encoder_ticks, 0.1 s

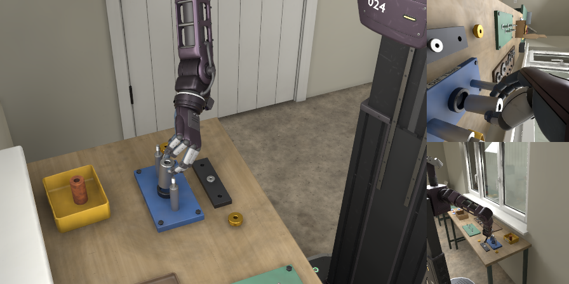R joints 35 70 -101 98 -91 -25 94, 377 -286 93, 69 -17 -70, 25 97 1, 22, tips 13 22 104, 21 55 105, 5 57 106, -8 35 48, -18 35 43. Torso joints 872. Base. Camera 929 442 939, -51 -55 -65, -73 68 0
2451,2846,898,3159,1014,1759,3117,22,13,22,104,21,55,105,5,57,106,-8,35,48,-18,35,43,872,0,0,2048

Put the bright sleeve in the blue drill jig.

2449,2841,897,3150,1007,1761,3120,7,15,45,95,18,42,101,4,43,100,-8,35,47,-18,35,43,872,0,0,2048
